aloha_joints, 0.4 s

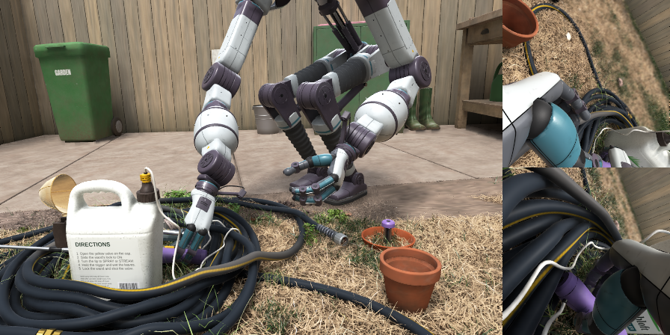R joints 80 -4 -79 45 -15 -32 33, 788 198 51, 39 -27 -88, 60 80 2, 30, tips 21 32 153, 30 82 154, 6 83 154. L joints 9 8 13 107 47 -10 74, 533 357 231, 84 -51 -20, -37 -79 48, 59, tips 22 -18 153, 30 -97 155, 6 -98 154. Torso joints 89. Camera 1160 1026 494, -57 -79 -23, -80 60 -4
[0.154, 0.147, 0.223, 1.861, 0.814, -0.168, 1.289, 0.49, 0.022, -0.018, 0.153, 0.030, -0.097, 0.155, 0.006, -0.098, 0.154, 1.396, -0.062, -1.385, 0.782, -0.255, -0.557, 0.581, 0.25, 0.021, 0.032, 0.153, 0.030, 0.082, 0.154, 0.006, 0.083, 0.154, 0.089]

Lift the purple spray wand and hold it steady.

[0.154, 0.147, 0.223, 1.861, 0.814, -0.168, 1.289, 0.49, 0.022, -0.018, 0.153, 0.030, -0.097, 0.155, 0.006, -0.098, 0.154, 1.396, -0.061, -1.385, 0.783, -0.254, -0.558, 0.581, 0.11, 0.027, 0.079, 0.132, 0.029, 0.050, 0.141, 0.006, 0.064, 0.147, 0.089]
